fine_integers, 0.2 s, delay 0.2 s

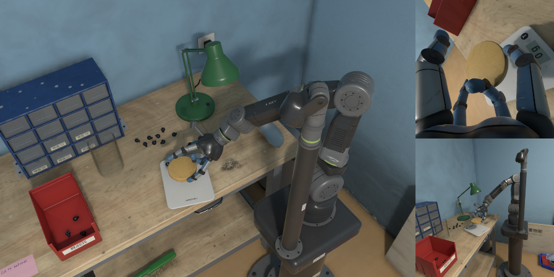R 310 332 116, 17 78 -60, -13 -59 -80, 49, tips 0 -86 147, 55 0 153, 0 -20 94, -53 0 153. Camera -512 666 1262, 59 -30 -75, -51 -86 -5
31027,33250,11633,-22060,2410,-1106,4944,0,-8592,14665,5468,47,15265,0,-2048,9409,-5320,36,15269

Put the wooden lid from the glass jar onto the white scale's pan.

30346,32631,5170,-21958,800,-356,4924,0,-8580,14669,3909,1,15174,0,-2052,9387,-3790,2,15175
